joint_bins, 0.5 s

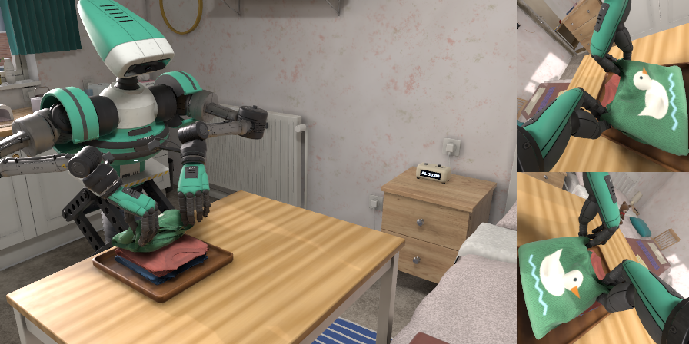R joints 44 80 -29 118 91 -59 -11, 487 -275 96, 0 0 -100, 74 67 0, 0, tips 16 38 124, 22 55 127, 4 48 125, -12 47 122, -28 49 109. L joints 91 13 -80 96 59 -68 38, 496 -145 98, -1 -1 -100, -69 72 0, 2, tips 16 -38 125, 22 -56 127, 5 -54 127, -12 -47 122, -28 -49 109. Torso joints 171. Base. Camera 1339 -851 604, -61 71 -33, 76 65 -2

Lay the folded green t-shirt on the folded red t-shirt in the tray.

132 107 121 110 114 123 121 0 128 128 128 128 128 128 128 128 128 128 128 128 128 128 128 122 125 125 112 126 139 117 0 128 128 128 128 128 128 128 128 128 128 128 128 128 128 128 128 128 128 128
